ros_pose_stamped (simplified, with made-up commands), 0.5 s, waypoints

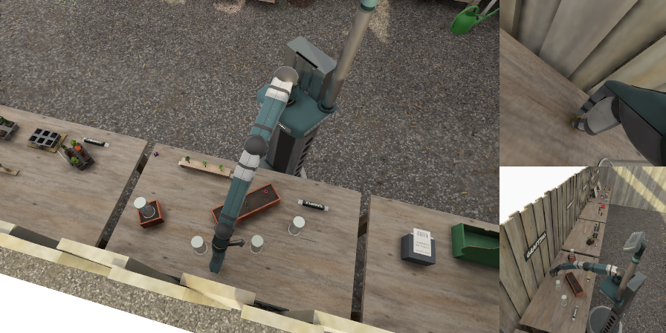R 743 356 30, 0 0 -100, 89 45 0, 0, tips 15 36 124, 16 58 125, 7 44 68. Base. Camera 783 569 1376, -31 -33 -89, -76 65 2
pose: {position: {x: 0.7433, y: 0.3558, z: 0.0295}, orientation: {x: 0.526, y: 0.850, z: 0.000, w: 0.001}}
gripper: {position: 0.0000}
thumb: {thumb_x: 0.0153, thumb_y: 0.0363, thumb_z: 0.1243}
index: {index_x: 0.0159, index_y: 0.0581, index_z: 0.1254}
middle: {middle_x: 0.0065, middle_y: 0.0441, middle_z: 0.0683}
base: {forward: 0.0000, left: 0.0000, turn_left: 0.000}

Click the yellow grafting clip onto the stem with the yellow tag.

pose: {position: {x: 0.7297, y: 0.3427, z: 0.0611}, orientation: {x: 0.530, y: 0.848, z: 0.000, w: 0.001}}
thumb: {thumb_x: 0.0161, thumb_y: 0.0434, thumb_z: 0.1224}
index: {index_x: 0.0169, index_y: 0.0510, index_z: 0.1234}
middle: {middle_x: 0.0066, middle_y: 0.0442, middle_z: 0.0643}
